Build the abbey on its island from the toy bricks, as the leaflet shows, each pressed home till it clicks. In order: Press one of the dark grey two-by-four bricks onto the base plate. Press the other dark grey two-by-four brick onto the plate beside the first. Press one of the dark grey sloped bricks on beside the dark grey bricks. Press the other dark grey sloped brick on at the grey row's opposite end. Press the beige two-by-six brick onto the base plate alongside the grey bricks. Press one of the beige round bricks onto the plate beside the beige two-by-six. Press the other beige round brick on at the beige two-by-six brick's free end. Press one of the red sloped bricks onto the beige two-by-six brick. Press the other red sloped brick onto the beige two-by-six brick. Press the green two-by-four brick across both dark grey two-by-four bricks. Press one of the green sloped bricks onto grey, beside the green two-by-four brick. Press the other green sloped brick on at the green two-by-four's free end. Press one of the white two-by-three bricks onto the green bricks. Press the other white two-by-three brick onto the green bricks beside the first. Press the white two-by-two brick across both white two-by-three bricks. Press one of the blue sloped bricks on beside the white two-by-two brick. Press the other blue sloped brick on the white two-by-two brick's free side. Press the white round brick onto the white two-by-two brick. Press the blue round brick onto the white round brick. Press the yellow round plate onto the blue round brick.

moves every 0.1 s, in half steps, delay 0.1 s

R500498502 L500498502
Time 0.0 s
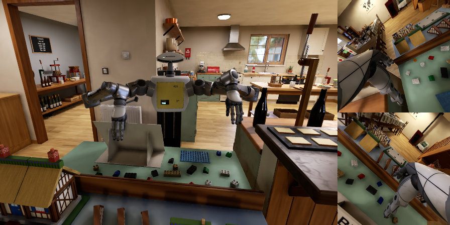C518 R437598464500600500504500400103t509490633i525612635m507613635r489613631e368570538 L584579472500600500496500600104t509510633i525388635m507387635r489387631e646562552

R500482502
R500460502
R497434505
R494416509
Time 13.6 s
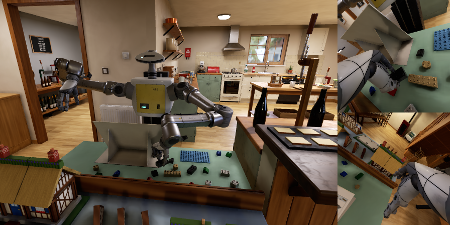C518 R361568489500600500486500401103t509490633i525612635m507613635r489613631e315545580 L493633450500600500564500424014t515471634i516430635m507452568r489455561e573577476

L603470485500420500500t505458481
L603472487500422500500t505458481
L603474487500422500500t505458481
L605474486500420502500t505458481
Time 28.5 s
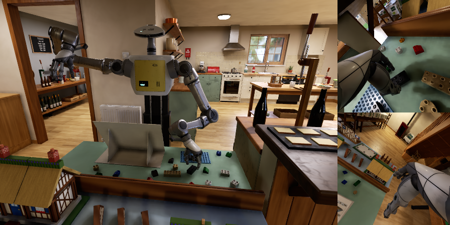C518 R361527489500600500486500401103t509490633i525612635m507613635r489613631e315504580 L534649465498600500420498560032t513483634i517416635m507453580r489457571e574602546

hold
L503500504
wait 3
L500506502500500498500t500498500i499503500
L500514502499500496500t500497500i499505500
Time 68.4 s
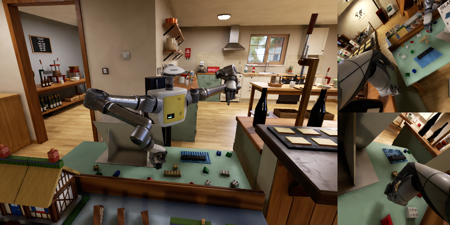C518 R488643460500600500586500551013t515529634i517569635m507547572r489544564e397556483 L603574543500600500513500599034t513484634i516415635m507453580r489456571e646560638

R613484550500462500500t505541482m500500497r500501497e596504431
R615490552500456500500t506541482m500501498e608508430
R615492552500452498500t506541482m500501498r500501499e623512433
R615494552502452498500t506541482m500502499r500501499e632516440
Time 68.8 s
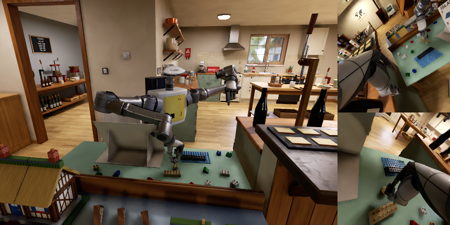C518 R512640470499600499567501574013t515529634i517569635m507547569r489545561e416556469 L603575543500600500513500599034t513484634i516415635m507453580r489456571e646560638

R615496550502452500500t506541482e638522449
R615498550500452500500t506541482e649520461
R615498552500454498500t506541482e650518475
R615500552500458498500t506541482
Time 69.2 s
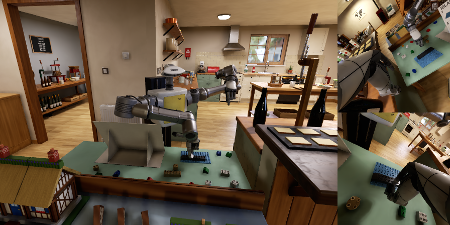C518 R536639479499600500537501593014t515529634i517569635m507549568r489546560e445559458 L603575543500600500513500599034t513484634i516415635m507453580r489456571e646560638

R611504550500462498500t506541482
R599514545500470498500t506541482e626532506
R583522538500478498500t506541481e611526514
R554534523500488498500t506541481
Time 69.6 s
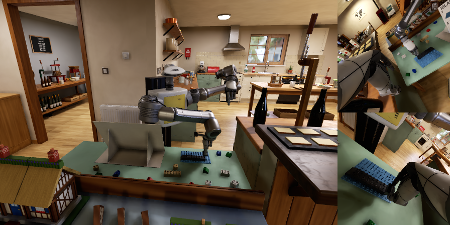C518 R560641489499600500513500599014t515529634i517569635m507549568r489546560e475565457 L604575543500600500513500599034t513484634i516415635m507453580r489456571e646560638

R525542513t506541482
R505538503t506541482
R498524500t506541482
R498510500t506541482
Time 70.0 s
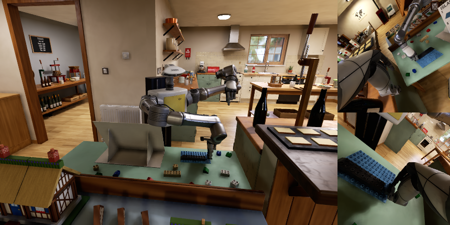C518 R565649492499600500509500600014t515529634i517570635m507549568r489546560e485570458 L603575543500600500513500599034t513484634i516415635m507453580r489456571e646560638

R498502500t506541482
Rt506541482
Rt506541482
Rt506541482
Rt506541482
Rt506541482
R496498499t506541482
Rt506541482
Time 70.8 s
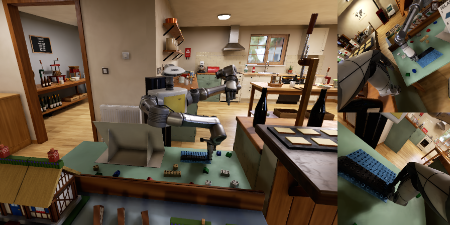C518 R565650492500600500509500600014t515529634i517570635m507549568r489546560e485571458 L603575543500600500513500599034t513484634i516415635m507453580r489456571e646560638

Rt506541482
Rt506541482
Rt506541482
R494500501t506541482
R490500500t506541482
R486500501t506541482
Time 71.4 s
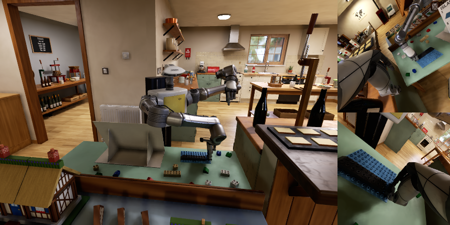C518 R565650491500600500509500600014t515529634i517570635m507549568r489546560e485571458 L603575543500600500513500599034t513484634i516415635m507453580r489456571e646560638

R488500502t506541482
R493504504t506541482
R495506505t506541482
R496504501t506541482
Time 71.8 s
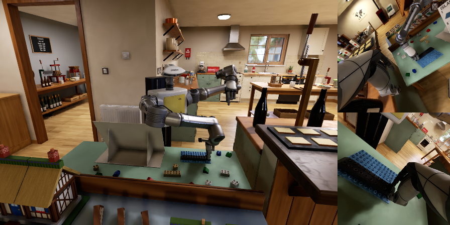C518 R563651492500600500509500600014t515529634i517570635m507549568r489546560e483571458 L603575543500600500513500599034t513484634i516415635m507453580r489456571e646560638

R494502493t506541482
Rt506541482
R497500505t506541482
Rt506541482
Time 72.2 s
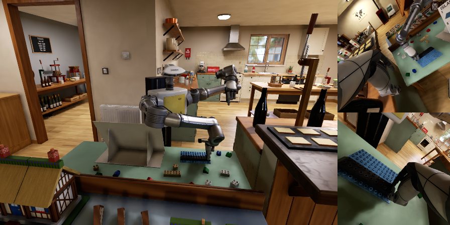C518 R563651491500600500509500600014t515529634i517570635m507549568r489546560e483572457 L603575543500600500513500599034t513484634i516415635m507453580r489456571e646560638

R498500500t506541482
R499504494t506541482
R500510498t506541482e511504502
R500516500t506540482
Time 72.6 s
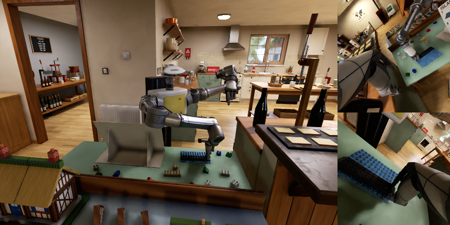C518 R563652491500600500509500600014t515529634i517570635m507549568r489546560e483572457 L603575543500600500513500599034t513484634i516415635m507453580r489456571e646560638

R498520500t506541482
R498520500t506541482
Rt505541482
Rt505541482
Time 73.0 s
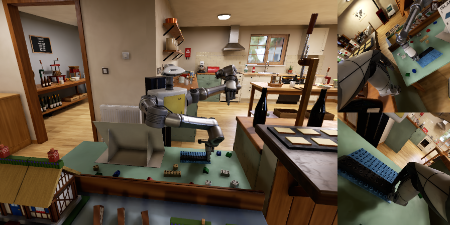C518 R563653491500600500509500600014t515529633i517570635m507549568r489546560e483572458 L603574543500600500513500599034t513484634i516415635m507453580r489456571e646560638

Rt505541482
Rt505541482
R500514500t502522493i503478492
R500506500t500499500i500499500
R500502500i500501500
R500498500
R498492500t500501500i501500500
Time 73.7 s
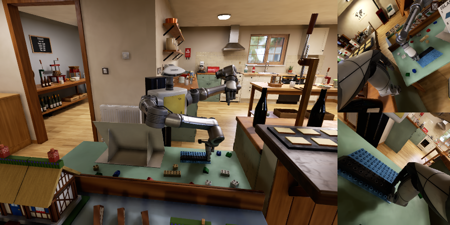C518 R563653491500600500509500600017t515527634i516571635m507549568r489546560e483572458 L603575543500600500513500599034t513484634i516415635m507453580r489456571e646560638

R498486500t500500499i500501500
R496476499t499496500i500504500m500500501r500500501 L496498503
R494462499t499493500i500509500m500499505r500498505
R477454488t499491501i500512500m500499506r500497507e479472498
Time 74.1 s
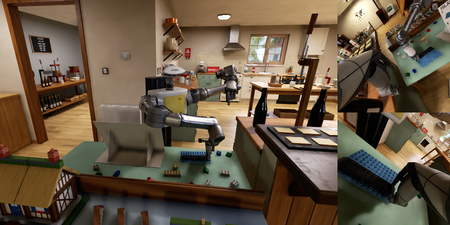C518 R563650491500600500509500600019t515526633i517573635m507549568r489546560e483571457 L604575543500600500513500599034t513484634i516415635m507453580r489456571e646560639

R449456470i500508500m500500506r500497507e452470494
R420464449500498500500m500500506r500499506e427476491
R399476437m500499505r500500504e408488491
R390486433502496502500m500499504e405492495
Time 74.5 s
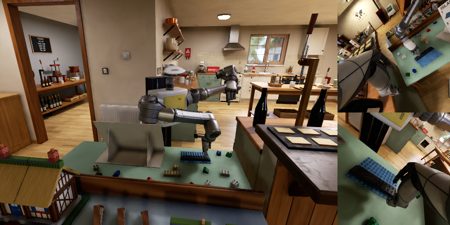C518 R553642485500600499509501600033t513517634i517584635m507548576r489543568e472565456 L604575543500600500513500599034t513484634i516415635m507453580r489456571e646560639

R387492430r500500501e406498499
R390496431500496502500r500500501e409498505
R390498431m500500501e414496510
R392504435e425500512
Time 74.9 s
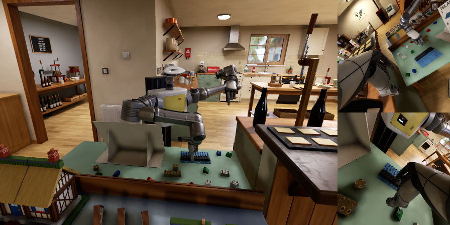C518 R530639471501600500506500600033t513517634i517584635m507547579r489543571e451563457 L603575543500600500513500599034t513484634i516415635m507453580r489456571e646560639

R401510439498498502500e437506511
R420520449498496502500e455506509
R441530463
R463532477
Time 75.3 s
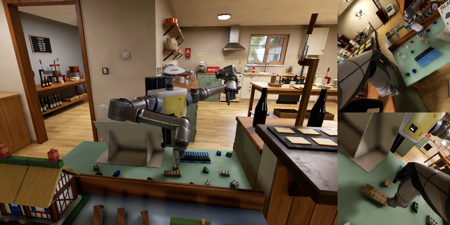C518 R510642459501600500505500600033t513517634i517584635m507547580r489543571e436563460 L603574543500600500513500599034t513484634i516415635m507453580r489456571e646560639

R484528491
R496516499
R498508502
hold
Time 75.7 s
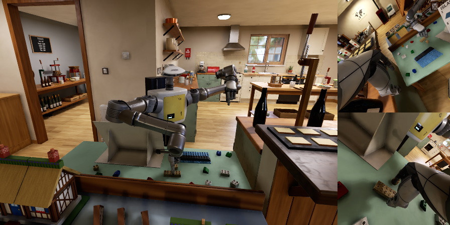C518 R505647455500600500504500600033t513517634i517584635m507547580r489543571e434566460 L603575543500600500513500599034t513484634i516415635m507453580r489456571e646560639

hold
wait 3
R502498502
hold
R500498502
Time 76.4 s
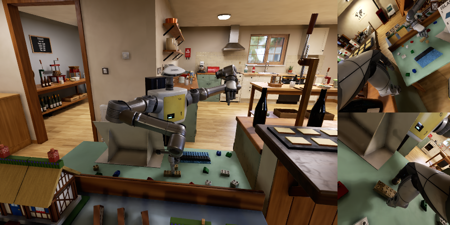C518 R505648456500600500504500600033t513517634i517584635m507547580r489543571e434566460 L603575543500600500513500599034t513484634i516415635m507453580r489456571e646560638

hold
R498498502
R498500502t500501500i499499500
R499506504t501505500i500495500
R497514505502500500500i500495500
R497522505t501504500i500495500
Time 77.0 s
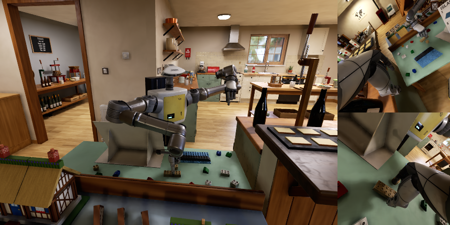C518 R505648456500600500504500600031t513518634i516583635m507547580r489543571e434566460 L603575543500600500513500599034t513484634i516415635m507453580r489456571e646560639

R498524502t501504500i500495500
R498520502t501504500i500495500
R498510500t501504500i500495500
Rt501504500i500495500
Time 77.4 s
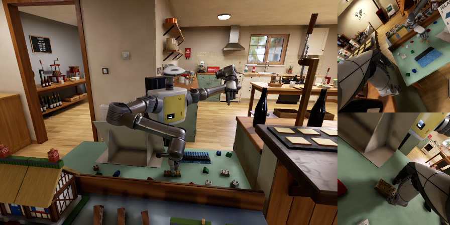C518 R505653456500600501504499600022t514523634i517576635m507547580r489543571e434569459 L603575543500600500513500599034t513484634i516415635m507453580r489456571e646560639

R500500502t501504500i500495500
Rt501504500i500495500
Rt500501500i500499500
Rt501517496i502484495m500500498r500500498
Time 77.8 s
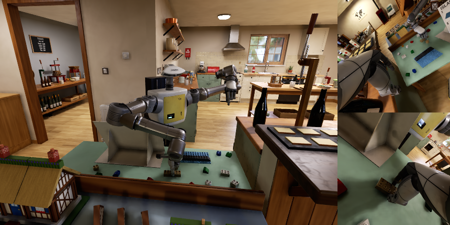C518 R505654456500600501504499600016t515527634i517572636m507547580r489543571e435569459 L603575543500600500513500599034t513484634i516415635m507453580r489456571e646560639

Rt503533488i505469487m500500496r500500497
Rt505543481i507459479r500500497
R498498500t505542481m500500497r500500497
Rt505542481i508459479m500500497r500500497
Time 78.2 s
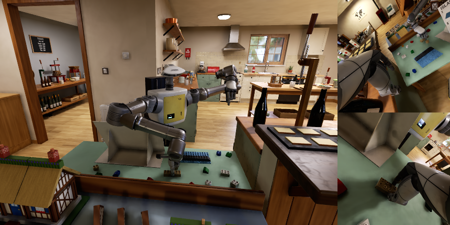C518 R505654456500600501504499600013t515530634i517570635m507547577r489543568e435569459 L603575543500600500513500599034t513484634i516415635m507453580r489456571e646560639

Rt505541481i507458478m500500497r500500497
R498492502t505541481m500500497r500501497
R498482502498500498500t505541481m500500497r500501497
R501464506t505541481m500500497r500501497
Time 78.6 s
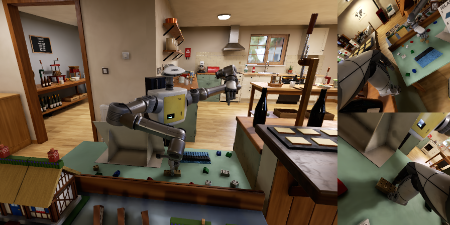C518 R505653456500600501504499600012t515530634i517571635m507547573r489544564e434569459 L603575543500600500513500599034t513484634i516415635m507453580r489456571e646560639

R506448511t505541481m500500497r500501497e501474504
R521446530t505541481m500500497e511470502
R543454558t505541481m500501497r500501498
R561466585500502500500t505541481r500502499
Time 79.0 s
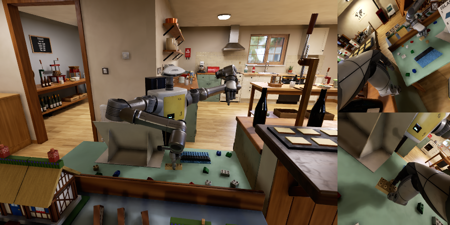C518 R508643461500600499504501600013t515530634i517571635m507548569r489545561e433564460 L603574543500600500513500599034t513484634i516415635m507453580r489456571e646560638

R570478598t505541481
R573488603502502500500t505541481e557496488
R573494603502502500500t505541481e571492489
R573496605502502500500t504541481
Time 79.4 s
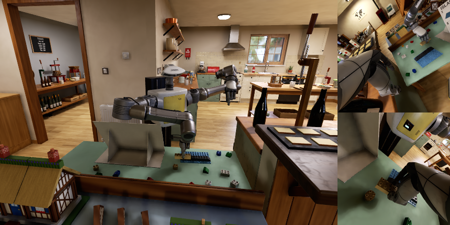C518 R523639481500600499506501600013t515530634i517571635m507548568r489547560e442562458 L603575543500600500513500599034t513484634i516415635m507453580r489456571e646560638

R573500605t504541481
R568508598502502498500t504541481e585508495
R562516589t504541481e585508498
R547528568502502498500t504541481
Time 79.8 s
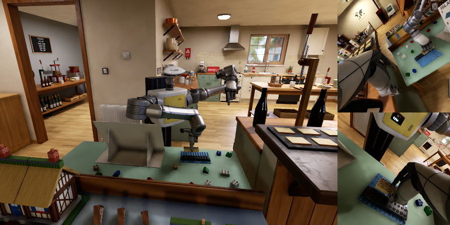C518 R539640501499600499507501600013t515530634i517571635m507548568r489547560e459561457 L603575543500600500513500599034t513484634i516415635m507453580r489456571e646560638

R527542541t504541481
R510544518t504541481
R501532506t504541481
R498518502t504541481
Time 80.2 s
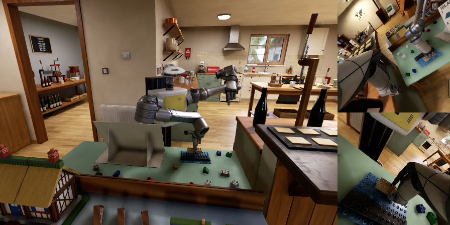C518 R544648509500600500507500600013t515530634i517571635m507548568r489547560e470565456 L604575543500600500513500599034t513484634i516415635m507453580r489456571e646560638

Rt504541481
Rt504541481
Rt504541481
Rt504541481
Rt504541481
Rt504541481
R496500499t504541482
Rt504541482
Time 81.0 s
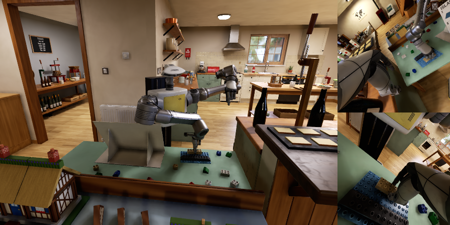C518 R544650509500600500507500600013t515530634i517571635m507548568r489547560e470567456 L604575543500600500513500599034t513484634i516415635m507453580r489456571e646560639

Rt504541481
Rt504541481
Rt504541481
Rt504541481
R500504500t504541481
R502510500t504541481
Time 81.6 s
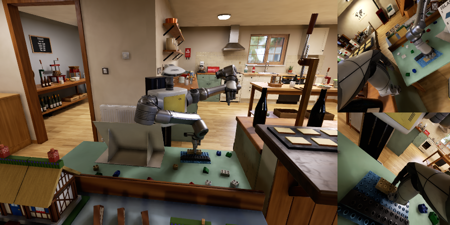C518 R544650509500600500507500600013t515530634i517571635m507548568r489547560e470567456 L604575543500600500513500599034t513484634i516415635m507453580r489456571e646560639

R502508502t504541481
R501502504t504541482
R497500505t504541481
R492500502t504541481
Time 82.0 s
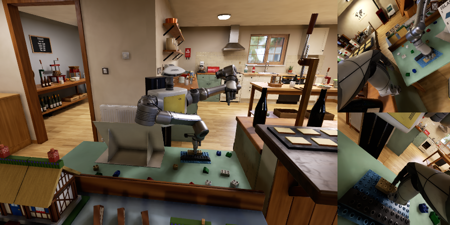C518 R545651509500600500507500600013t515530634i517571635m507548568r489547560e471568456 L603575543500600500513500599034t513484634i516415635m507453580r489456571e646560639

R493500495t504541481e498496500
R496500493t504541482
R501500496t504540482
R506500499t503540482
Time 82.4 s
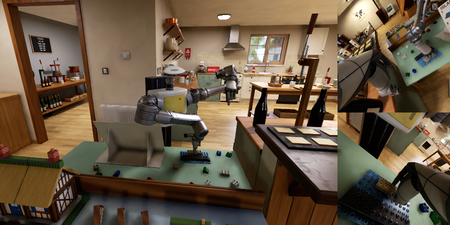C518 R544651508500600500507500600013t515530634i517571635m507548568r489547560e470568456 L603575543500600500513500599034t513484634i516415635m507453580r489456571e646560639

R505500503t503540482
R500502508t503541482
R497508505t503541482
R494516501t503541482
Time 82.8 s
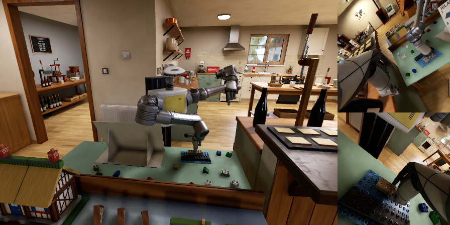C518 R545651509500600500507500600013t515530634i517571635m507548568r489547560e471568456 L604575543500600500513500599034t513484634i516415635m507453580r489456571e646560638

R494522501t503541482
R496528501t505541481i508458479
R496528499500500502500t505542481
Rt505542481
